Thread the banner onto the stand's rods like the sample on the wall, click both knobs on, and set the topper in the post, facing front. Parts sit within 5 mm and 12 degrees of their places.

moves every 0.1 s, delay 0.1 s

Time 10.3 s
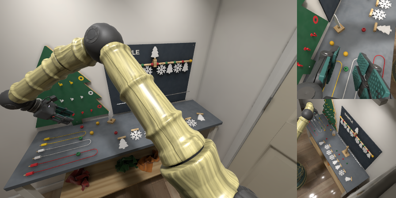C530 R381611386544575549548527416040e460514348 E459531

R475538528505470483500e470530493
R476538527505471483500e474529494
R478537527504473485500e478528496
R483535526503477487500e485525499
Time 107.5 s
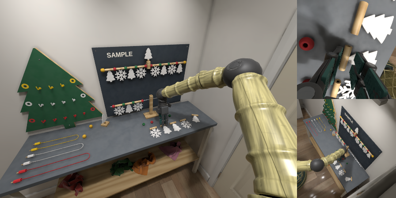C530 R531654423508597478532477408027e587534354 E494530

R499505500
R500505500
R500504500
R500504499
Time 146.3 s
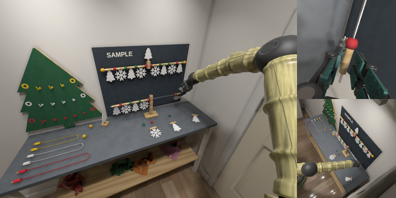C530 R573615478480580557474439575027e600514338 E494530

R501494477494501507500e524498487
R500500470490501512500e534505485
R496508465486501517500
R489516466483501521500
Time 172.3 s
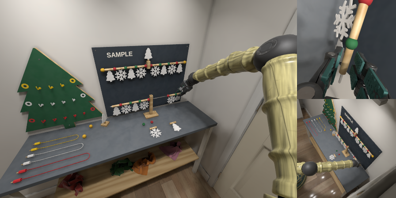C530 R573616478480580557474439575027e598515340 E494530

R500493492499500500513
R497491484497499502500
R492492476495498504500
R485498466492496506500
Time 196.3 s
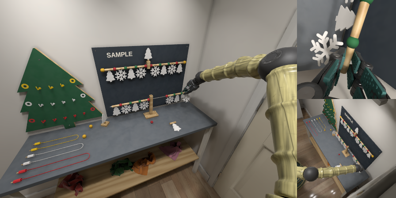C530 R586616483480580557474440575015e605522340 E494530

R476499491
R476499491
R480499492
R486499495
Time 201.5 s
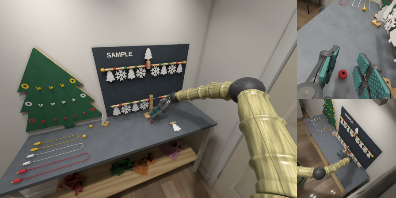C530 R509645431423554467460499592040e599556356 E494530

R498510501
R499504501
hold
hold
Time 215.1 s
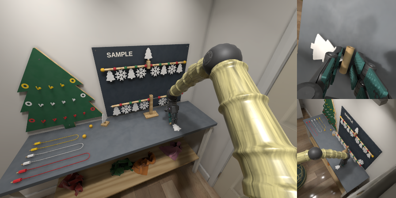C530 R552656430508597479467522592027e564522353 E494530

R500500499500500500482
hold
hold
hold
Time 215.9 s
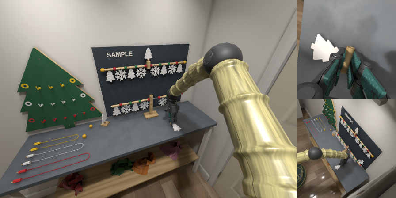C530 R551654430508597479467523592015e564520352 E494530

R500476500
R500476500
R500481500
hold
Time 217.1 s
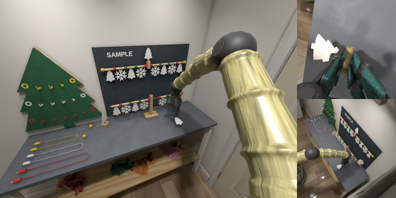C530 R558640436504599489467511594015e573512346 E494530

R539478539520500507500
R540476540520501508500
R540476541521501508500
R540476541521500507500
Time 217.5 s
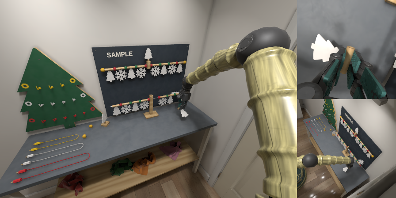C530 R575630453493598518468481593015e591511340 E494530

R540476541521500507500e549513488
R537477540520500507500
R533479538518500507500
R523484535515501506500
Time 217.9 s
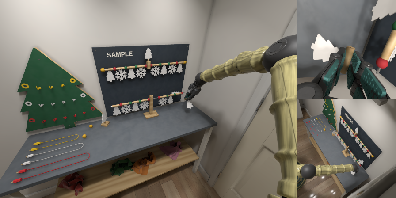C530 R593620471484588546471452583015e609519336 E494530

R512488531511501504500
R501494526
R494498520502500500500
R492499513
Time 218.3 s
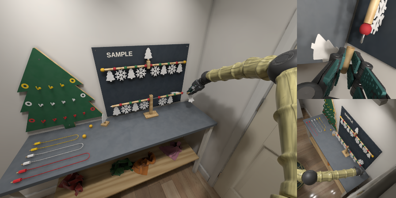C530 R597616483480580556474441576015e611526340 E494530

R495499507501500500500
R497499503
hold
hold
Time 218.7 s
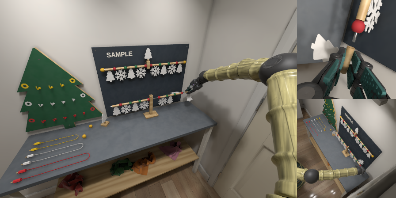C530 R596616486480580557474440576015e610528341 E494530

hold
hold
hold
hold
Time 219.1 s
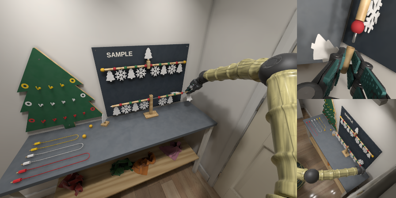C530 R596616486480580557474440576015e610528341 E494530

R497498499
R495498498
R494498498500499499500
R494499498
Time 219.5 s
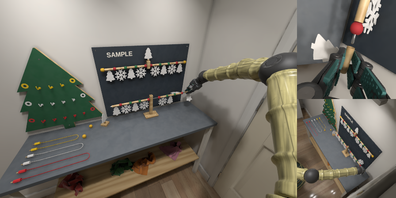C530 R595616486480580557474440575015e609527341 E494530

R495500498500500500500
R495500497
R494499497
R494499498
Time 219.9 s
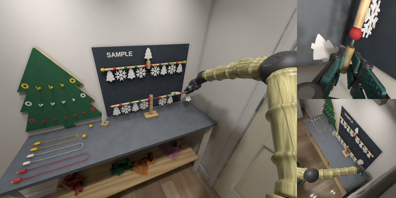C530 R592616485480580557474440575015e608525341 E494530

R494499498
R495499498
hold
R498499499
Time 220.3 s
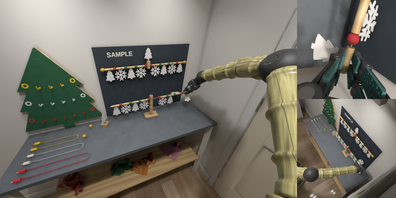C530 R590616484480580557474440575015e607524341 E494530

hold
hold
hold
hold
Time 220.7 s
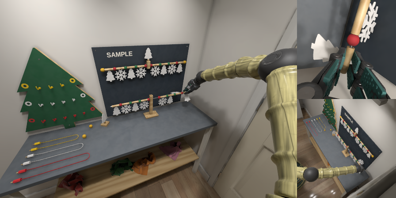C530 R590615484480580557474440575015e607524340 E494530

hold
hold
hold
R494499498
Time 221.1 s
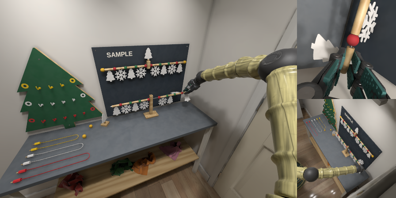C530 R590615484480580557474440575015e607524341 E494530

R489499496
R483498494
R476499491e494491498
R472498489
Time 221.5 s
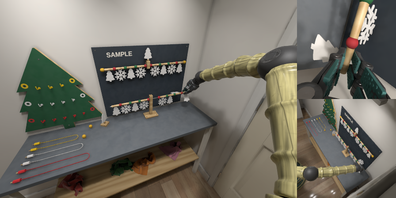C530 R586616483482579558474439575015e604520340 E494530

R473498490
R485499494
R492499497
R495499498
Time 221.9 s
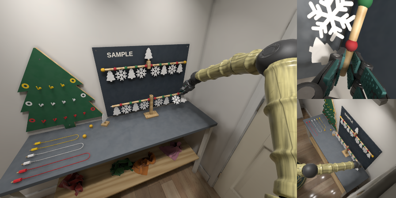C530 R578616480481580557473440575015e602518340 E494530

R496499499500500500512
R497499499
hold
hold
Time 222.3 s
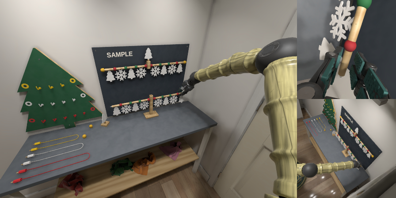C530 R576615480481580557474440575027e601517340 E494530

hold
hold
hold
hold
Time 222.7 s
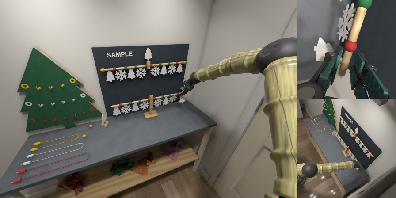C530 R576615480481580557474440575027e601517340 E494530

hold
hold
hold
hold
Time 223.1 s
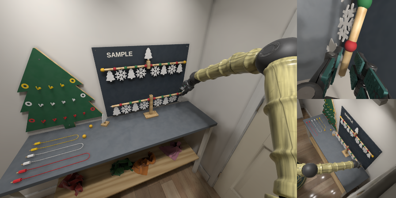C530 R576615480481580557474440575027e601517340 E494530

hold
hold
hold
hold
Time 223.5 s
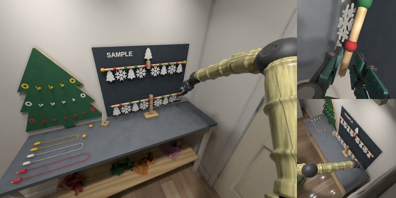C530 R576615480481580557474440575027e601517340 E494530

hold
hold
hold
hold
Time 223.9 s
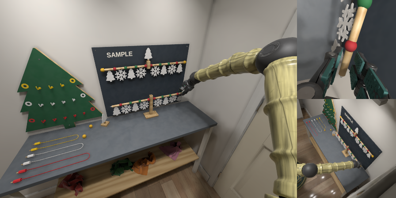C530 R576615480481580557474440575027e601517340 E494530

hold
hold
hold
hold
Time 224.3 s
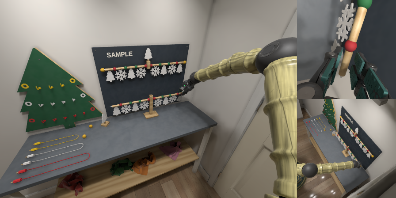C530 R576615480481580557474440575027e601517340 E494530

hold
hold
hold
hold
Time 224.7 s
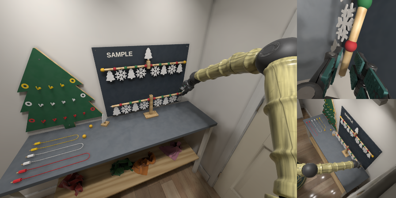C530 R576615480481580557474440575027e601517340 E494530

hold
hold
hold
hold
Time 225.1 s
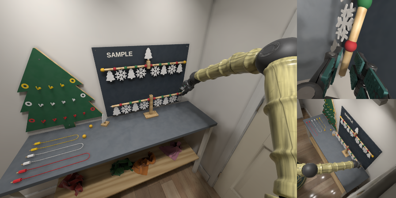C530 R576615480481580557474440575027e601517340 E494530

hold
hold
hold
hold
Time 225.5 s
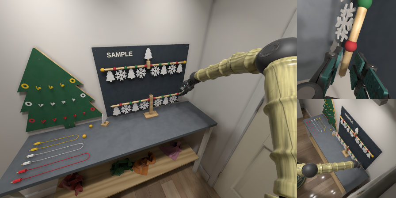C530 R576615480481580557474440575027e601517340 E494530

hold
hold
hold
hold
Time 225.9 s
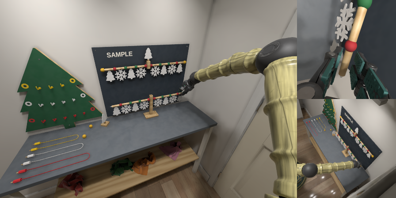C530 R576615480481580557474440575027e601517340 E494530

hold
hold
hold
hold
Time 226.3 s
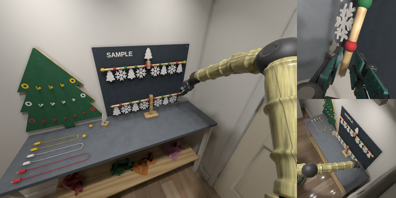C530 R576615480481580557474440575027e601517340 E494530

hold
hold
hold
hold
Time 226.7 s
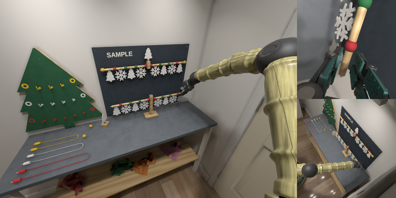C530 R576615480481580557474440575027e601517340 E494530

hold
hold
hold
hold
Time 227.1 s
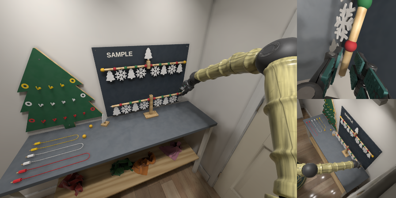C530 R576615480481580557474440575027e601517340 E494530

hold
hold
hold
hold
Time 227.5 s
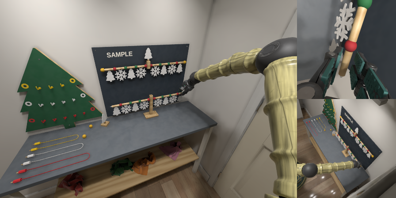C530 R576615480481580557474440575027e601517340 E494530

hold
hold
hold
hold
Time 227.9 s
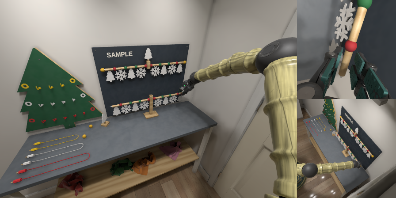C530 R576615480481580557474440575027e601517340 E494530

hold
hold
hold
hold
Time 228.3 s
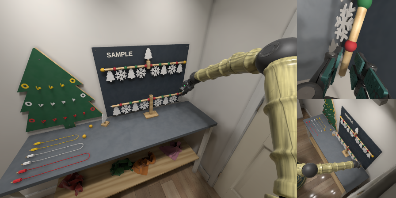C530 R576615480481580557474440575027e601517340 E494530

hold
hold
hold
hold
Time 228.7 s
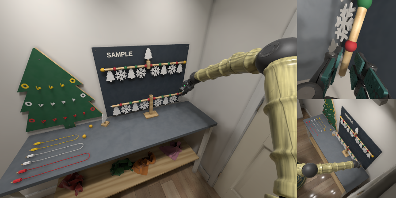C530 R576615480481580557474440575027e601517340 E494530

hold
hold
hold
hold
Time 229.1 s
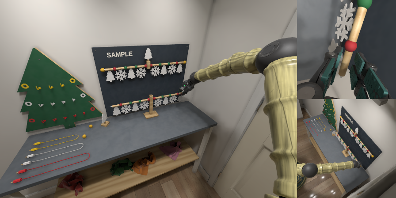C530 R576615480481580557474440575027e601517340 E494530

hold
hold
hold
hold
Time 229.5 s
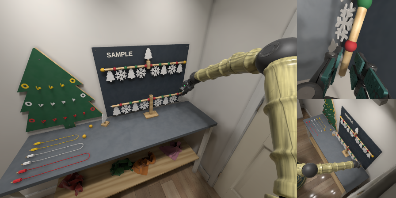C530 R576615480481580557474440575027e601517340 E494530

hold
hold
hold
hold
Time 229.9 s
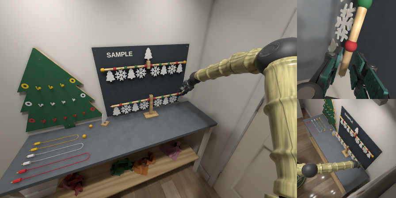C530 R576615480481580557474440575027e601517340 E494530

hold
hold
hold
hold
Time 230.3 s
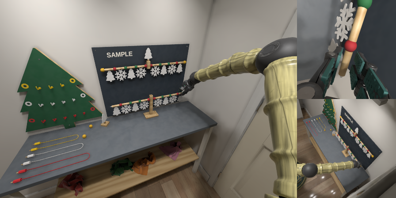C530 R576615480481580557474440575027e601517340 E494530

hold
hold
hold
hold
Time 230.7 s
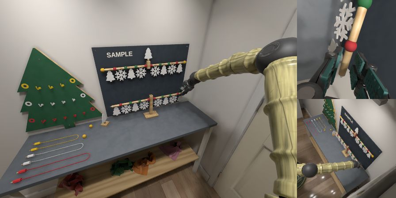C530 R576615480481580557474440575027e601517340 E494530

hold
hold
hold
hold
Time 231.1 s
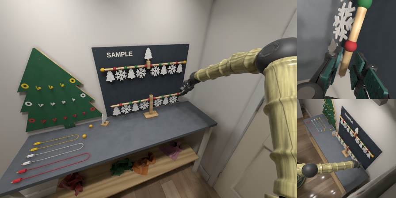C530 R576615480481580557474440575027e601517340 E494530

hold
hold
hold
hold
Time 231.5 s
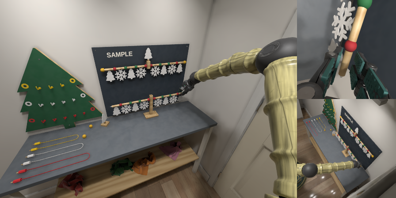C530 R576615480481580557474440575027e601517340 E494530

hold
hold
hold
hold
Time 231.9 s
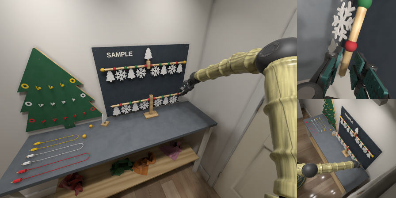C530 R576615480481580557474440575027e601517340 E494530

hold
hold
hold
hold
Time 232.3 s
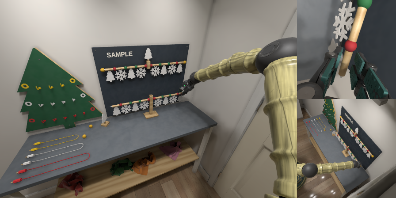C530 R576615480481580557474440575027e601517340 E494530

hold
hold
hold
hold
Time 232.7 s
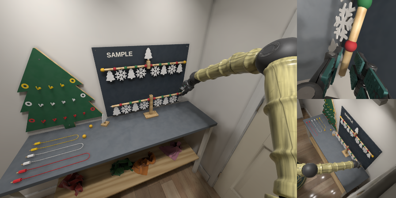C530 R576615480481580557474440575027e601517340 E494530

R500495497
R499492492500500501513
R494490483500501502500
R487491474499502504500
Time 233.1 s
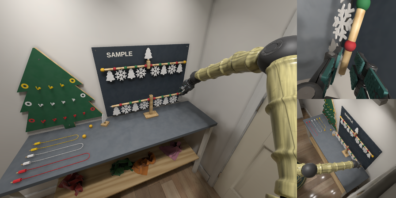C530 R576614477480580557475440575040e602513337 E494530

R475495466498503507500
R466501461498504509500
R460506459497504510500
R455508460497504511500
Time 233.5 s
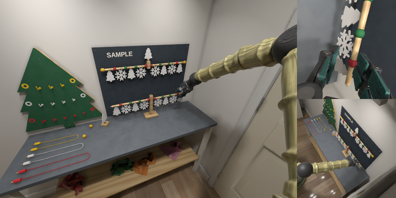C530 R564613462474578557485439578040e602503329 E494530

R450509465497504511500
R447510470497505511500
R444511475497505511500
R442510478497504511500
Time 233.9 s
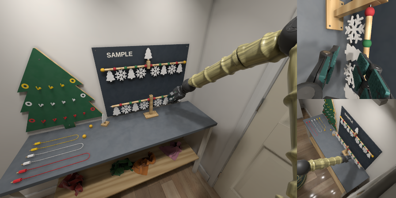C530 R541617448465575556502440580040e596499329 E494530

R442510479497504512500
R442510478497504512500
R442510478497504512500
R442509479498504511500
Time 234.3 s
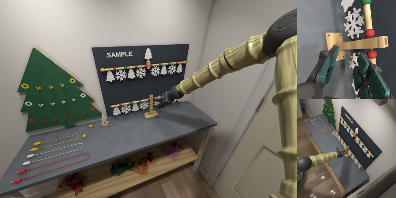C530 R515621439456570556517445582040e590502333 E494530

R442510479498504511500e484511514
R442510479498504512500
R442510479497505512500
R443509478497505512500
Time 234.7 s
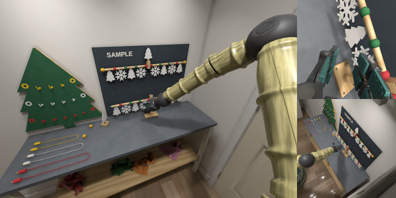C530 R490626430449564557532452582040e582507340 E494530

R442509478498504512500
R442510479498504511500e480523520
R443510479498504511500e475524519
R442510479498505512500e476528520
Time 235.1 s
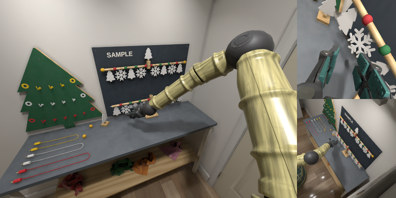C530 R464630421443557559546462580040e572516348 E494530

R442510478498505512500e475532520
R443509480498504512500e473533519
R443510481498504512500e471535518
R442510483498504511500e468537517
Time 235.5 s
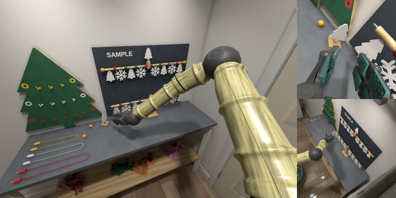C530 R438635412438548562557474578040e559529357 E494530

R442510490498504511500e467541516
R442509497498505512500e466543514
R442509503498505511500e463543511
R443509507498504511500e463543508
